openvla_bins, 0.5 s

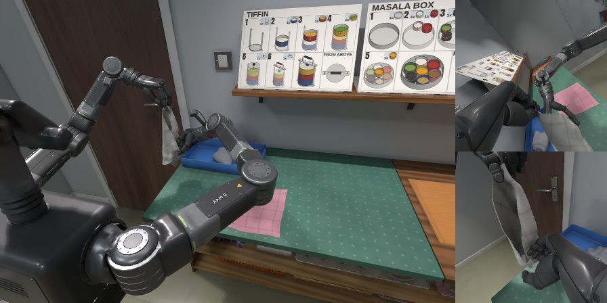R -198 -7 966, -65 74 16, -32 -46 83, 34, tips 15 23 124, 21 71 125, 4 72 126, -12 72 121, -28 74 109. L -232 -169 903, 45 78 43, -87 28 40, 0, tips 17 -46 123, 26 -50 126, 4 -43 123, -12 -47 122, -27 -49 109. Base. Camera 1509, -7 -83 -55

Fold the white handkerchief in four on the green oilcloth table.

128 128 128 128 128 128 90 128 128 128 128 128 128 128 128 128 128 128 128 128 128 128 128 128 128 128 128 128 0 128 128 128 128 128 128 128 128 128 128 128 128 128 128 128 128 128 128
